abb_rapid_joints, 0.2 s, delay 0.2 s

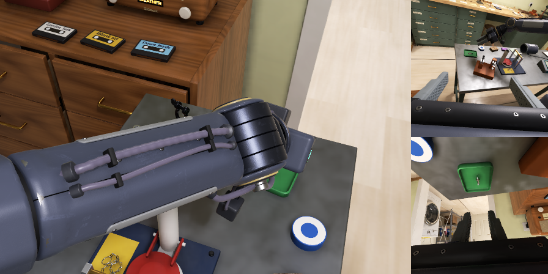R joints 69 44 63 90 -25 33 129, 579 -357 117, 62 42 -67, -56 83 0, 30. L joints -9 -2 -7 115 51 54 92, 408 76 315, 31 -85 -43, -90 -41 16, 110. Torso joints 456. Camera 267 -667 555, 36 60 -72, 87 -49 3
T_ROB_R: MoveAbsJ [68.9,44.2,62.9,90.5,-25.0,33.3,129.5], vmax, fine, tool0;
T_ROB_R: g_MoveTo 29.8;
T_ROB_L: MoveAbsJ [-9.0,-1.7,-6.8,115.0,51.5,54.2,91.9], vmax, fine, tool0;
T_ROB_L: g_MoveTo 110.0;
Set_torso [455.7];

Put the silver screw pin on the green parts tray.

T_ROB_R: MoveAbsJ [70.9,40.9,66.1,89.9,-22.7,37.0,129.7], vmax, fine, tool0;
T_ROB_L: MoveAbsJ [-9.0,-1.7,-6.8,114.9,51.4,54.2,92.1], vmax, fine, tool0;
